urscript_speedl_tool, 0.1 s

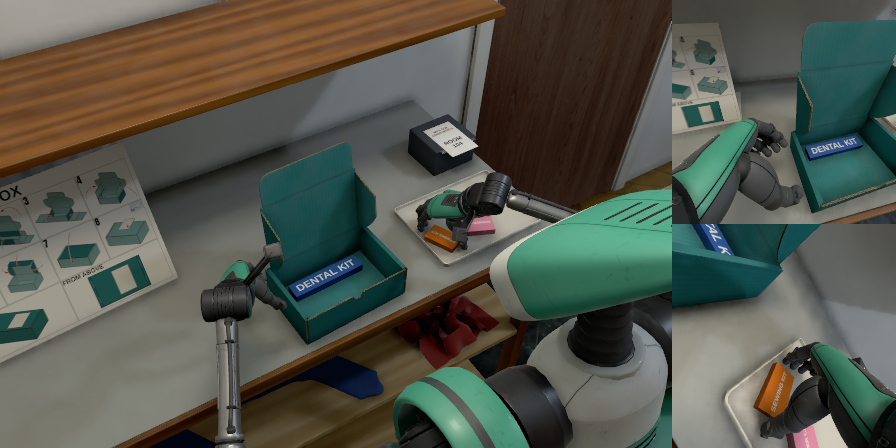R 224 1091 1071, 12 98 16, -81 0 59, 87, tips 15 -4 125, 21 98 126, 4 98 125, -13 98 122, -27 97 106. L -126 977 818, 48 82 31, 59 -4 -81, 57, tips 15 -11 124, 21 -83 125, 4 -83 125, -13 -84 122, -27 -85 109. Base. Camera 1110, 0 70 71, 100 1 0

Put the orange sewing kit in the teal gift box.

speedl(in_tool([0.000, 0.000, 0.000, 0.00, 0.00, 0.00]), a=5) # right
rq_move(42) # right
set_thumb([0.000, 0.011, 0.000]) # right
set_index([0.000, -0.010, 0.000]) # right
set_middle([0.000, -0.012, 0.000]) # right
set_ring([0.000, -0.015, 0.000]) # right
set_little([0.001, -0.016, 0.008]) # right
speedl(in_tool([0.000, 0.000, 0.000, 0.00, 0.00, 0.00]), a=5) # left
rq_move(102) # left
set_thumb([0.000, 0.000, 0.000]) # left
set_index([0.000, 0.000, 0.000]) # left
set_middle([0.000, 0.000, 0.000]) # left
set_ring([0.000, 0.000, 0.000]) # left
set_little([0.000, 0.000, 0.000]) # left
set_base([0.000, 0.000, 0.00])
